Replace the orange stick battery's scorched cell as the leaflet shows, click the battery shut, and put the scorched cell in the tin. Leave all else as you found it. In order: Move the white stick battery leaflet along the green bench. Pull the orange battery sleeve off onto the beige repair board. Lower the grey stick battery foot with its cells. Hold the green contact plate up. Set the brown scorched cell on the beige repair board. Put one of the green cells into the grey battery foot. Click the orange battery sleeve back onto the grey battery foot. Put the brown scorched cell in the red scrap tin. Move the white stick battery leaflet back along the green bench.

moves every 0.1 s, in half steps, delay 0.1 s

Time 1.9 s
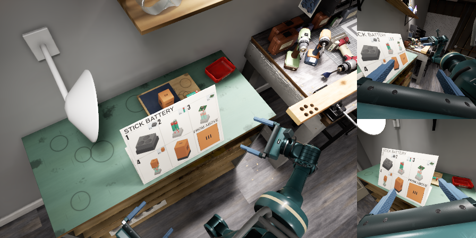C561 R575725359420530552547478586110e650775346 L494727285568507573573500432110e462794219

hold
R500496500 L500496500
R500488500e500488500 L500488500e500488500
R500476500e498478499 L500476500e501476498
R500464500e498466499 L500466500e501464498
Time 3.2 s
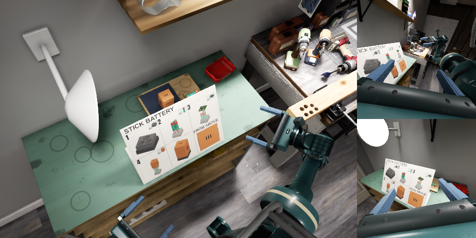C561 R575704359420530552547478586110e651755347 L494706285568507573573500432110e461774220

R500462500e498464499 L500462500e501462498
R500460500e500460500 L500460500e501460498
R500460500e500460500 L500460500e500460500
R500460500e500460500 L500460500e500460500
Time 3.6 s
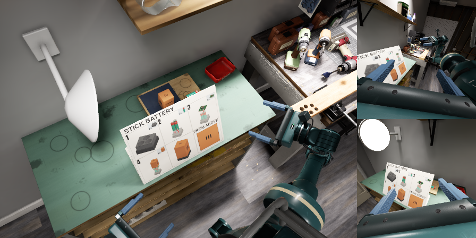C561 R575695359420530552547478586110e651746347 L494697285568507573573500432110e461765220

R500460500e500460500 L500458500e500460500
R500460500e500462500 L500460500e500460500
R500462500e498464499 L500462500e501462498
R500468500e497472497 L500470500e505468497
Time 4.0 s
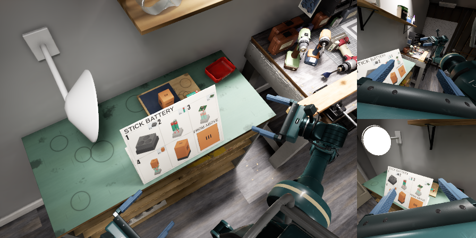C561 R575686359420530552547478586110e651737347 L494688285568507573573500432110e461756220

R500478500e495482496 L500480500e507478495
L500492500
hold
L500498500
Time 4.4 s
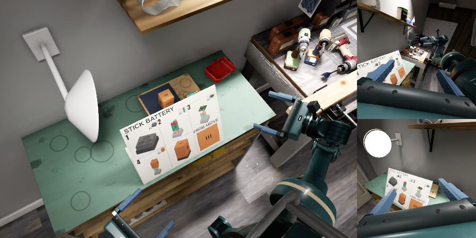C561 R575683359420530552547478586110e650733346 L494684285568507573573500432110e462751219

hold
hold
R498520514496500499480 L489522498495500496460
R495546530493502496500 L476550495490500494460
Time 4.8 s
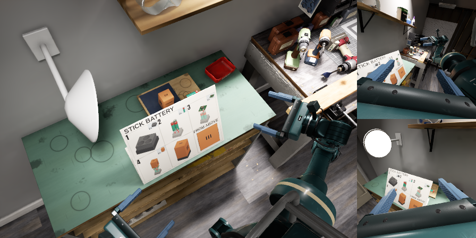C561 R575683359420530552547478586110e650733346 L494685285568507573573500431110e462751219

R490568539488502495500 L462574491487502491460
R487582542487504494500 L454588489484502488460
R486590544487504494500 L449596488482502487468
R486590546487504494500 L449598488481502486500e537532460
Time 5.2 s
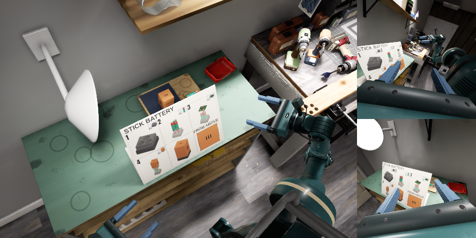C561 R572699368422538550548484586090e647745341 L485702283570510571572486432074e468759210

R488590548485504493500 L449600488479502487500e532524466
R489586546485504493500 L449600488481502489500
R488588548485504493500 L449600488479502487500
R488588548485504495500 L449598488479502487500
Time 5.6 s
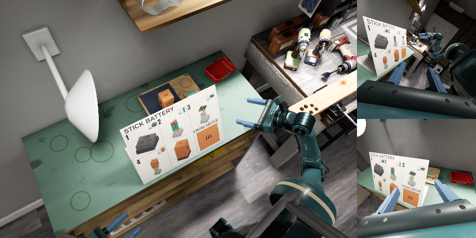C561 R569719378426547547550491586090e646755331 L474724281572512568568469434056e475764202

R489586546485504495500 L451596489482502487500
R489584543487504494500 L454590489482502487500
R490570536490504494500 L464574490484500491500e488488477
R493550526491504495500 L474552493488500495500e487486481
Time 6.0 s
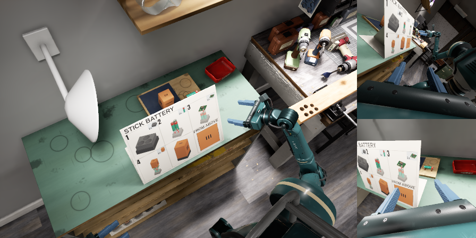C561 R567738388429555544552498586090e645759326 L463745278575514565563453438056e476765198

R498526514 L485528495e492492493
hold
hold
R500498500
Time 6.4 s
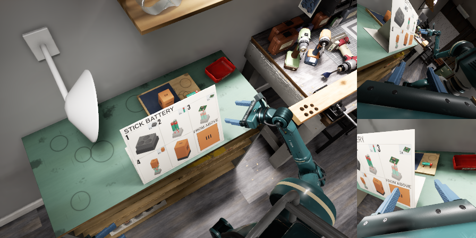C561 R566743391430557543553500585090e645760326 L461750277575515565562450440056e475763195

hold
hold
B504500496
B515498484
B530496467
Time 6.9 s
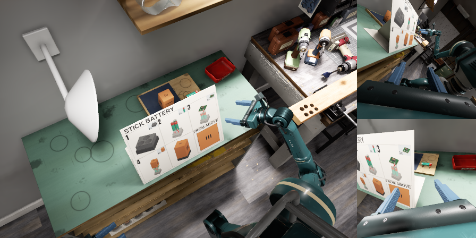C561 R567743392431557544554500584090e645759326 L460750279575515564562450439056e474763196

L498502506 B544493453
B552492445
B553491443
B549492446
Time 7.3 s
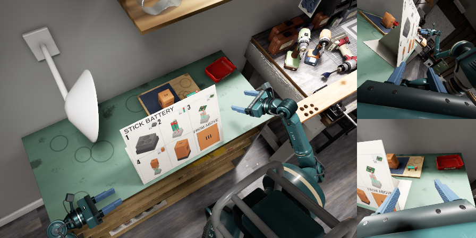C561 R578743408438557554565500576090e645759330 L455750312584515552552450431056e459763224

B541494455
B527496470
B511498487
hold
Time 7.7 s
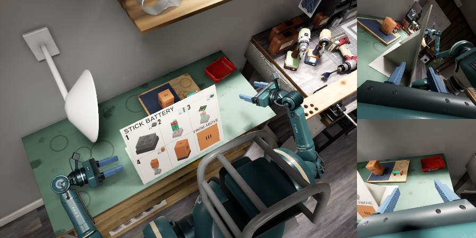C561 R588743419445558560574500567090e646759335 L455750339590515542543450425056e447763255

hold
hold
hold
hold
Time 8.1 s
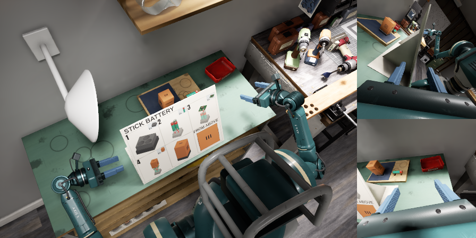C561 R588743418445557561574500567090e646759335 L456750338589515542544450425056e447763255

hold
L517498515500500500478
L537498528500500500472
L548498535500502500500
L549498536
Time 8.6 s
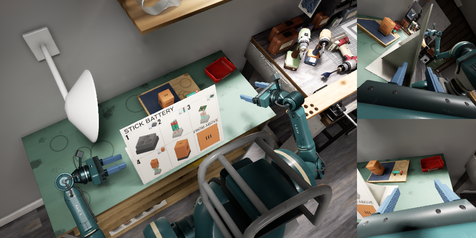C561 R588743418445557561574500567090e646759335 L460749341590515542544450425042e448764257

L551498533
L550500530
L547500526
L538500522
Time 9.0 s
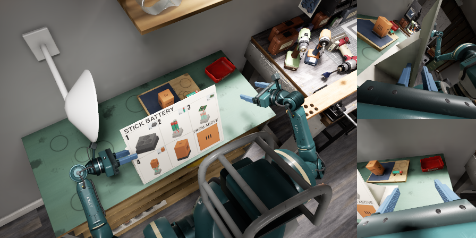C561 R588743418445557561574500567090e646759335 L471749349590515541543450425028e451766261

L523500513
hold
hold
L498500499500500500472
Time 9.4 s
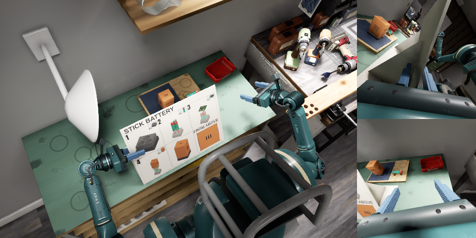C561 R588743418445557561574500567090e646759335 L477749352590515541543450425028e453767263

hold
hold
hold
hold
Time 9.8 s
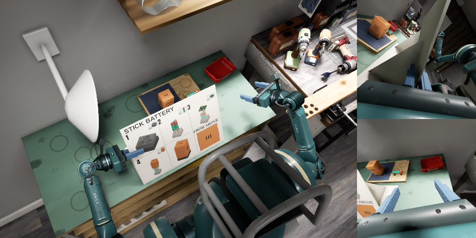C561 R588743418445557561574500567090e646759335 L476749352590515541543450425006e453767263

hold
hold
hold
L491488491
L479474479e492496490
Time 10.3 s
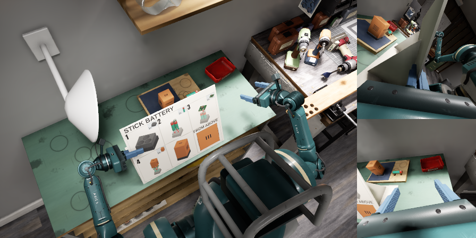C561 R588743418445557561574500567090e646759335 L476749351590515541542450424003e453767263

L470468470
L461470464502498496500
L447480453503496495500
L429490443503494497500
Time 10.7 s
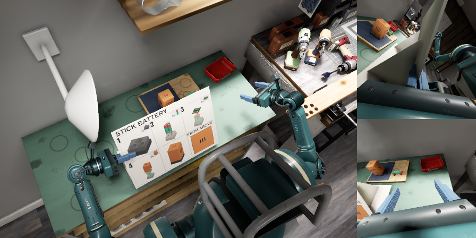C561 R588743419445557561574500567090e646759335 L469743344589517542544450426003e449765260

L419496436503494499500
R496500500 L418498435501494498500
R474502499500502500500 L418498433502494496500e476470447
R449504496498504499500 L418496435503494497500e472464445
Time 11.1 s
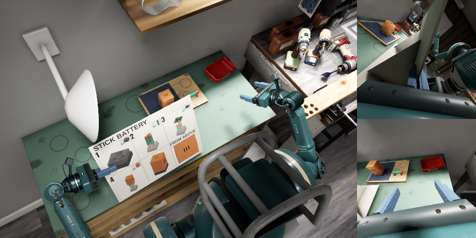C561 R587743419445557561574500567090e646759335 L451743330587517546547450428003e445761249

R426506494498506499500 L418498435503494499500e467450443
R412506494498506499500 L420498441501494498500e466440445
R407506492498506499500 L424496456501488498500e477454459
R405508491498508499500 L433498473503480499500e492478474
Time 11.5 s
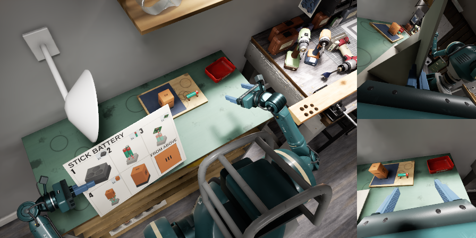C561 R570745417448559562577500564090e642759342 L433743316585516550551450430003e438750236

R404508493498508499500 L446498488503472499500
R406506494496506498500e422514550 L454498499502466496500
R407508492496506498500e412516543 L454498503502466496500
R405508491498506499500e411514536 L453498507503466497500
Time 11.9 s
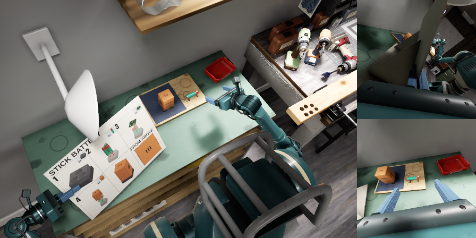C561 R549746416453561564581500559090e628761354 L420743314571516569566450444003e438747230

R405508491498506499500e412506532 L452500509503464497500
R407506492498506499500e429486540 L455502506503466497500
R406506494498506499500e443468551 L464510501503472499500
R406508494496506498500e452450561 L476518500503476499500
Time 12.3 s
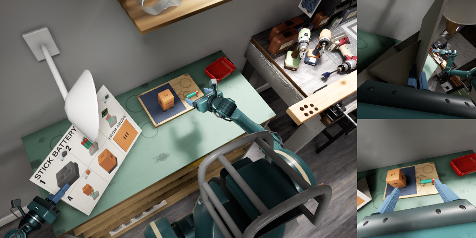C561 R528748414457562565584500555090e610762362 L410743316550516585579451464003e442748225

R407508492496506498500e452438561 L489514499503488497500
R410508494498506499500e446440550
R426506494498504499500e446454535
R443504494497502501500e457468522
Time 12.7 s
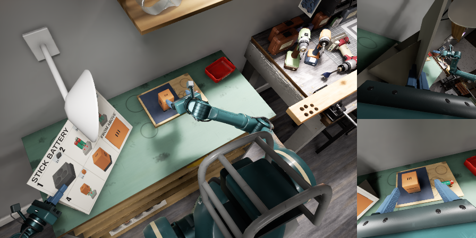C561 R507750412462564567586499550090e597749375 L408746315543516589581450470003e444751223

R469502496e476484509 L500496500505498498500
R491502500500500500500
R500502500500500500500
hold
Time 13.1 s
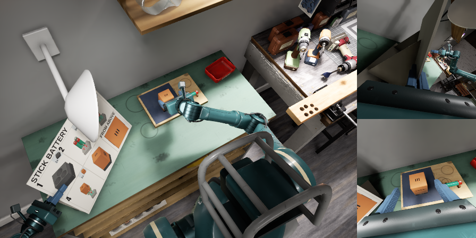C561 R502750412462564567587499549090e591745377 L408746316542515590581450470003e445751223

hold
hold
hold
L503496499
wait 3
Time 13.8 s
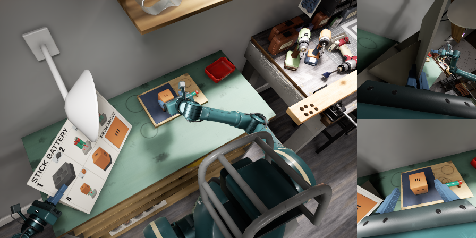C561 R502750412462564567587500550090e591745377 L408746315542515589581450470003e445751223

L500500500
L500504500
L500508500
L500510500
L499508502
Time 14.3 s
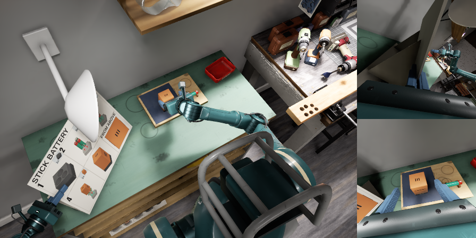C561 R502750412462564567587500550090e591745377 L408747315542515589581450470003e445751223

L499508502
L500508500504502500500
L500508500
L500498500503500499500
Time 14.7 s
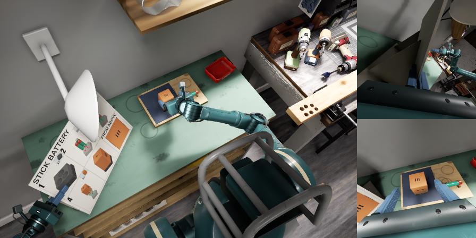C561 R502750412462564567587500550090e591745377 L408749316543514589581450469003e445752224

L501498498
hold
hold
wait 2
R494522513500500500486e505496503 L500498500503500499527
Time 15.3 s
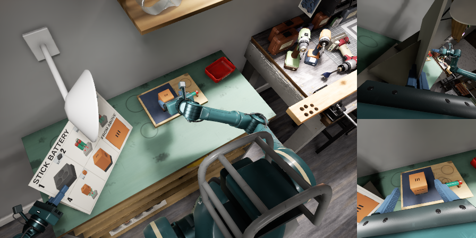C561 R502750412462564567587500550090e591745377 L408749316543515589581450469003e445752224

R488546525e511494505 L498500495499500502533
R486562535500498500500e511494505 L490500473
R485566537500498500496e506494505 L482500448
R486558531e503492503 L479500426
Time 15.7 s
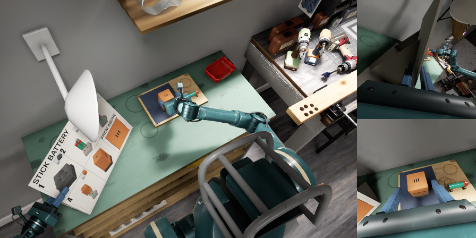C561 R500759417462564566587500550076e593744378 L407749313542516589582451470024e445751223

R487544523e498494504 L487498419500500500527
R489534519e495496502 L530492439
R491528515500498500460e495496502 L578490475501502503500
R496516509500498500460e497496501 L601490516507500523500
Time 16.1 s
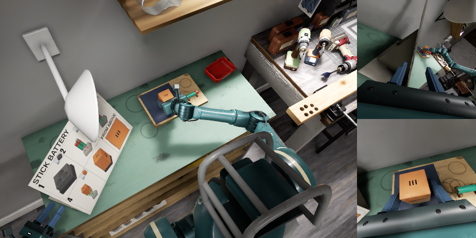C561 R497770422462564566587500550072e592743379 L406748298542515590582451470053e450751215

R499506502500500500460 L602492545514500542500
R500502500500500500460 L602494561517500550500
R500502500500500500490 L595494562517500548500
R500502500500500500490 L578494551515500540500
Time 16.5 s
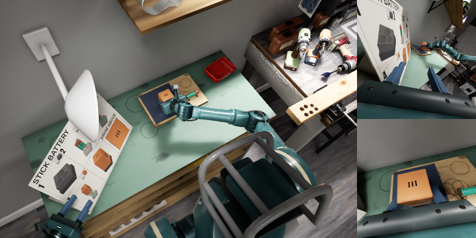C561 R496772424461564566586500551055e592743379 L429746305537518591592476468060e465759212

R500502500500500500490 L554496536512500527500
L528498520507500514500
L510500507
hold
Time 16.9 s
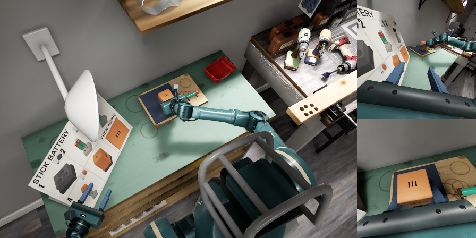C561 R496772424461564566586500551055e592743379 L441745314532518593594500467060e472764213

hold
hold
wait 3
L497502503
hold
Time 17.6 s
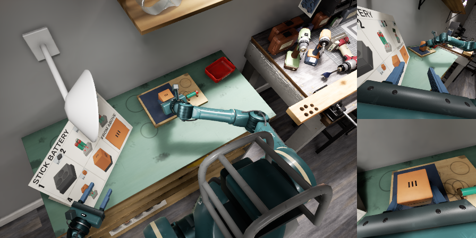C561 R496772424461564566586500551055e592743379 L441745314532518593594500467060e473764213

hold
hold
R500482500 L516502523500500500520
R498460499500494500500 L530504549502500501500
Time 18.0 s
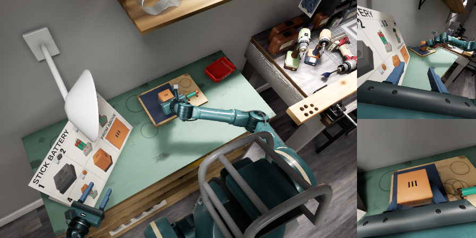C561 R496772423461564566586500551055e592743379 L441746315532518593594500467060e472764213

R496446500501478503500 L544506571503500499500
R495448497500462500500 L554508587503500497500
R497450497500452500500 L558508593505500498500
R495446496500448500500 L559508596e492528560
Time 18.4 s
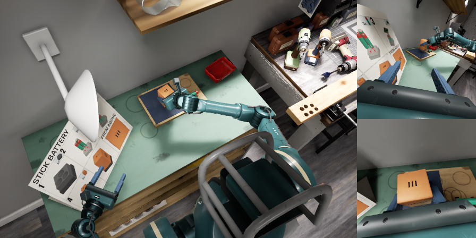C561 R495761423449565557574500567055e596738381 L452747332533515593594500467080e470767219

R495446496500448500500 L561508597503500499500e496530571
R497448497500450500500 L561508597503500497500e500528575
R500456496500458500500 L559510596503500497500e509528581
R500466496501468503500 L559510596504498500500e519526586
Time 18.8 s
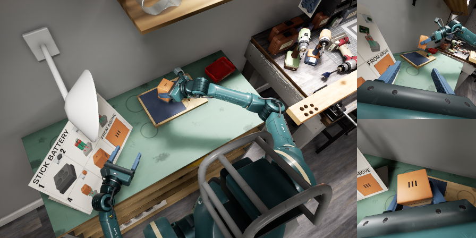C561 R494750422431565533544500590055e603729385 L465749353533512594594500466080e469773234

R499482497501482503500 L559510596504498500500e528522588
L561510597504500497500e533518590
R500498500 L558510598e535512591
L556510597503500499496e536506588
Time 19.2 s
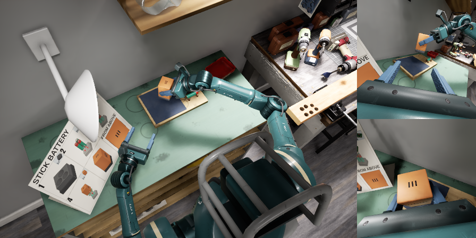C561 R494747422427564525533500594055e605726386 L478750375533509594594500467080e474778254

L550510592505500498500
L542512586505500498500
L535512582505500498500
L531512581506500496500
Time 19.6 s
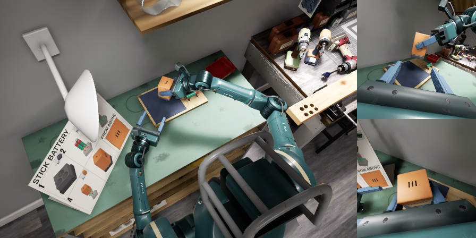C561 R494747422427564526533500594055e605726386 L489752395534505594594501466076e480778272

L526512567506500496500
L518510550
L508506526503498499500
L501502507
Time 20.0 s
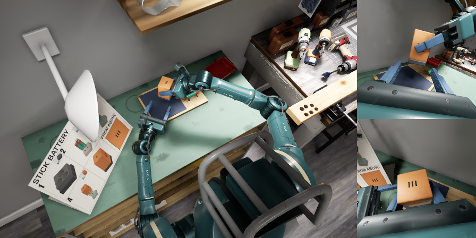C561 R494747422427564526533500594055e605726386 L493754408534500594594500466076e483775283

L500502500500500500500
L500500500
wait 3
L509502519500500500496
L516504541500498500500
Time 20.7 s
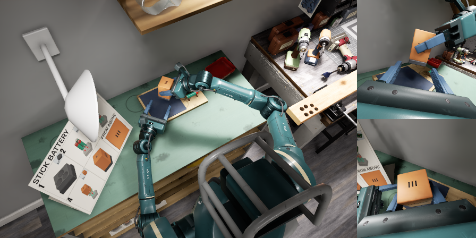C561 R494747422427564526533500594055e605726386 L493754408533500594594500467076e483775284

L520504551500496500500
L522506552498496499500
L518504546
L515502540500498500500
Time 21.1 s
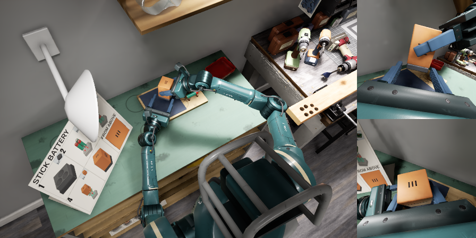C561 R494747422427564526533500594055e605726386 L498755419531500595595500469072e486771293

L512502536
L510500531500500500497
L507500519
hold
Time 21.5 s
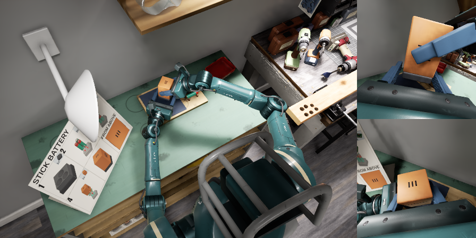C561 R494747422427564526533500594055e605726386 L500756426531500595595500469072e487767300

hold
L499498497500500500460
L499500497500500500460
L500500500500498500460
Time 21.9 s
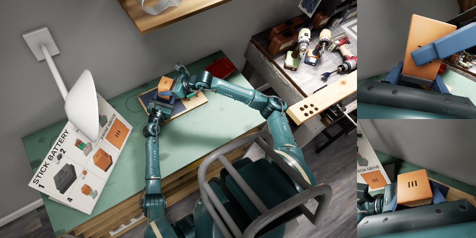C561 R494747422427564526533500594055e605726386 L501755428531500595595500469060e487766301

L500500500500498500490
L500498500500500500490
L500498500500500500490
R500500500 L499498502500498500490
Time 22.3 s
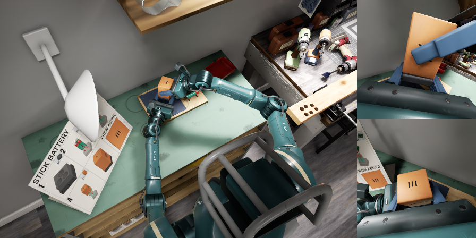C561 R494747422427564525533500595055e605726386 L501756427531500595595500469053e487766300

R500488500501502498500
R500474500
R498460499
R500450500
